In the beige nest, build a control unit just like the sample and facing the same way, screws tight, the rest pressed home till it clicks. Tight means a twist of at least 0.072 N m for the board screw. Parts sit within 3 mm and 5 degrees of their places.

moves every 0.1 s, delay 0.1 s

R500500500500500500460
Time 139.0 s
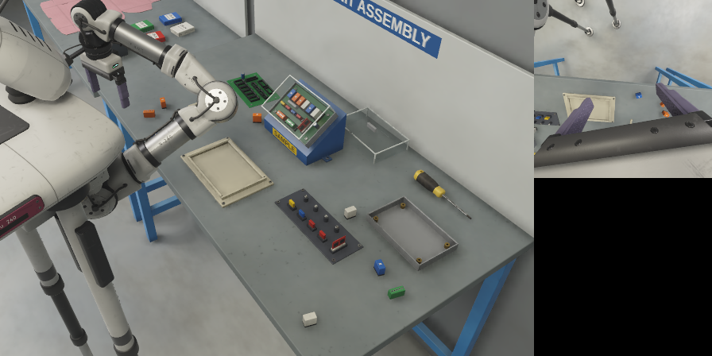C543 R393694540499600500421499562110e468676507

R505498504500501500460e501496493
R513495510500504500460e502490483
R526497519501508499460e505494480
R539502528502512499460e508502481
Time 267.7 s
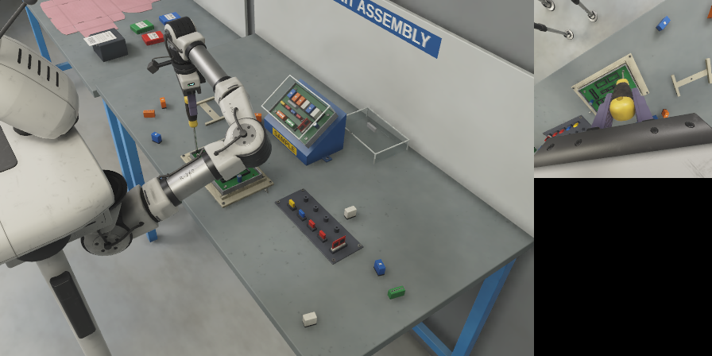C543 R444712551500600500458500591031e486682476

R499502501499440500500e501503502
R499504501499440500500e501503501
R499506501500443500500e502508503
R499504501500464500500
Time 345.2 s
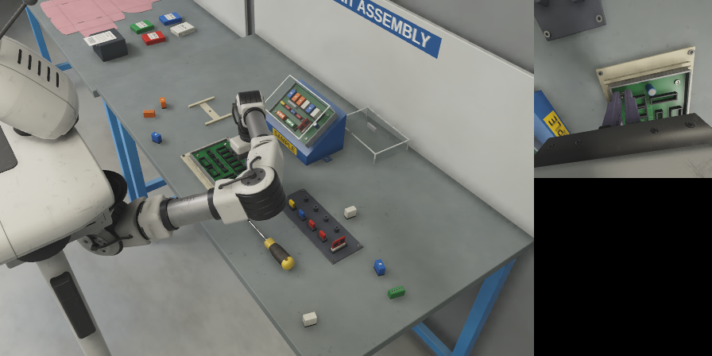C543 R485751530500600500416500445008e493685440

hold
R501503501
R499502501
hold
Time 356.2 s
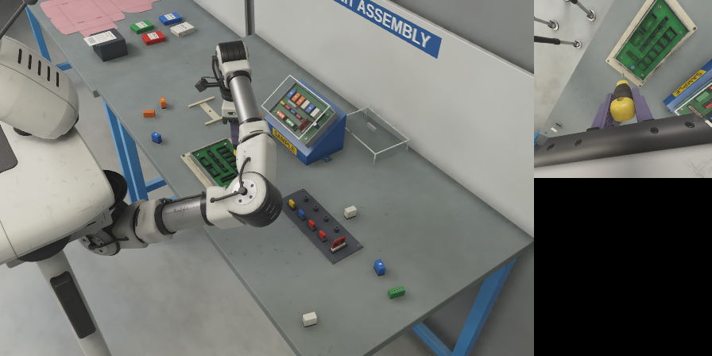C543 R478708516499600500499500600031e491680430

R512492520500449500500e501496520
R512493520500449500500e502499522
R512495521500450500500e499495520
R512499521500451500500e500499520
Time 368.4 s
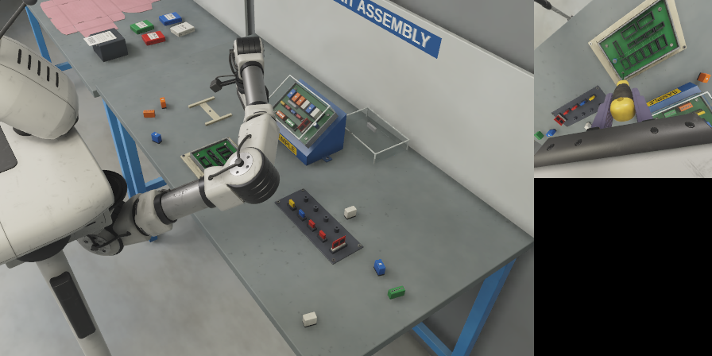C543 R485714530499600501483499599031e489674441

R500503499500562500500e500501498
R500503499500562500500e501502499
R500503499500561501500e500500499
R500503499500561501500e501502500
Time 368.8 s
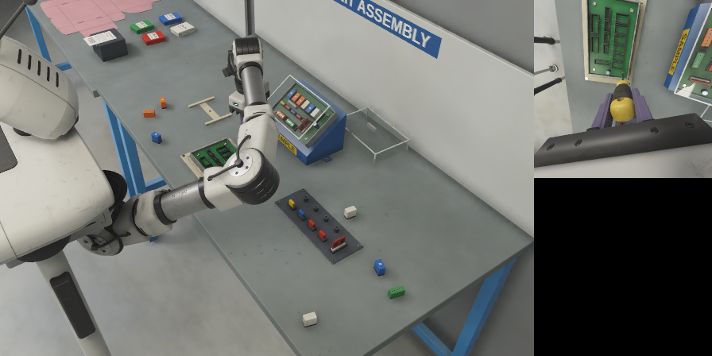C543 R485714530500600502567499574031e489674441

R499503499500562501500e500500500
R499503500500562501500e500500501
R499503500500562501500e501501501
R499503500500562501500e500500502
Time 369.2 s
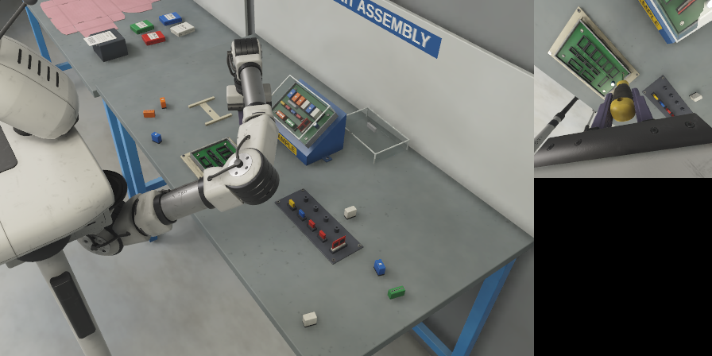C543 R485714530501600502600499494031e489674440

R500503500500561501500e501503502
R500503500500561501500e500500501
R500503500500562501500e501502502
R499503500501562501500e501501501
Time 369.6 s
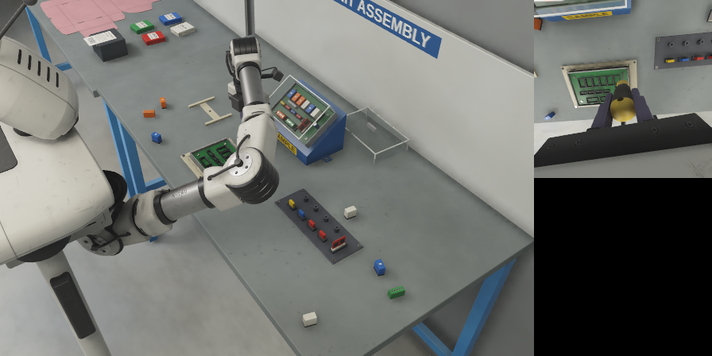C543 R485714530502600501558500418031e489674441

R500503500501562501500e501502501
R500502501500553501500e501502502
R500497501500512501500
R499492500500467501500e507515505
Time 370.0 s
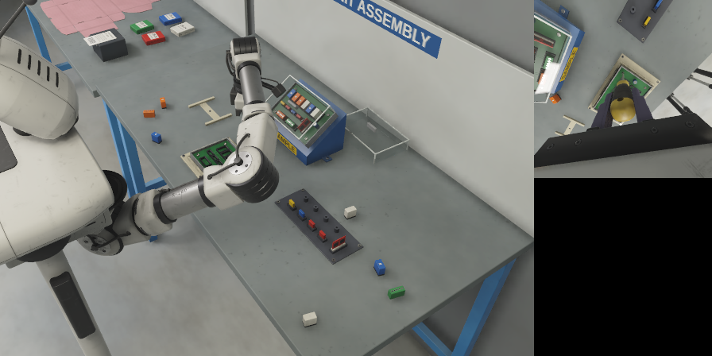C543 R485714530502600500476501403031e489674442

R499492500500445501500e510521506
R500497500499441500500
R501500499499440500500e504509502
R500500499500440500500e502506500
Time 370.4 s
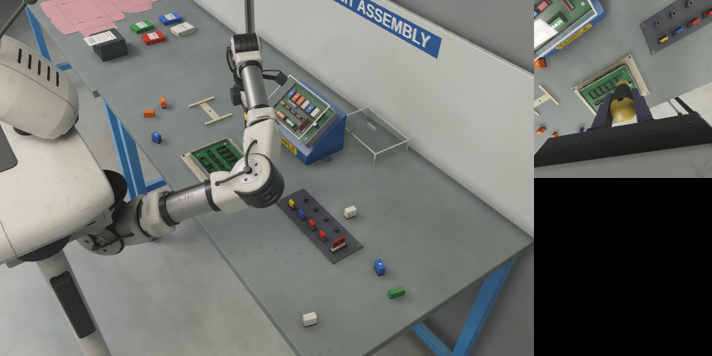C543 R485712530501600501540500409031e492681444

R500500499500440500500e500500498
R500500500500440500500e500501499
R500500500499440500500e499497498
R500500500499440500500e500501501
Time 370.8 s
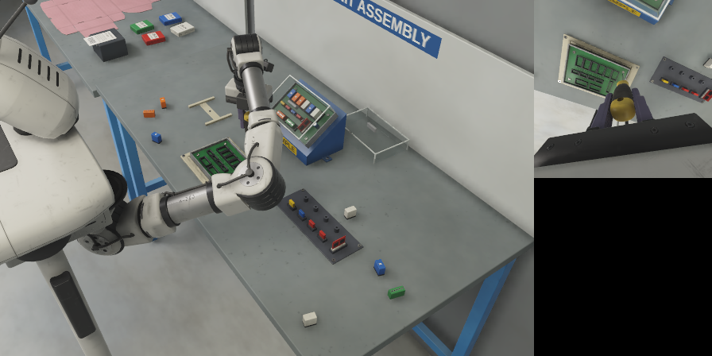C543 R485712530500600502597500475031e493682444

R501499500500440500500e500500499
R501500500500439500500e501503501
R501500500499439500500e499497500
R500500500499440500500e499498501
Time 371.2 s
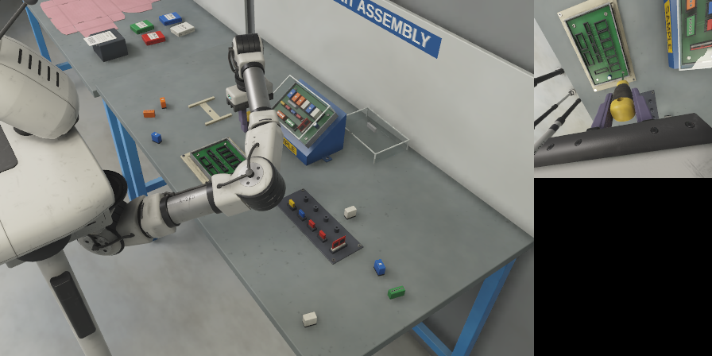C543 R485712530500600502580499560031e493683444

R500500500499440500500e499498500
R500501500500440500500e501502501
R500502501500440500500e500500501
R500502501499440500500e501502502
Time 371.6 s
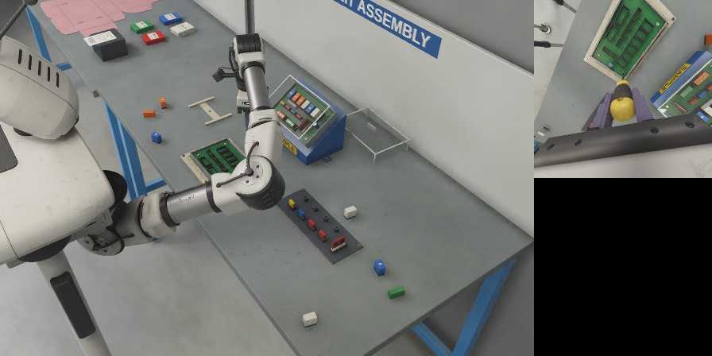C543 R486712530499600501503499600031e493682444

R500502500499439500500e500500502
R500502500499439500500e500500501
R500504500500440500500e500501500
R500506501500444500500e503508501
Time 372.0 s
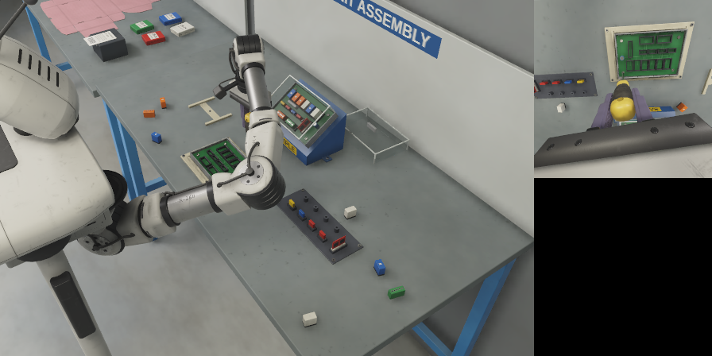C543 R486713530500600499423500564031e493682445

R500504500499465500500e503508502
R500503501500487500500e501503501
hold
hold
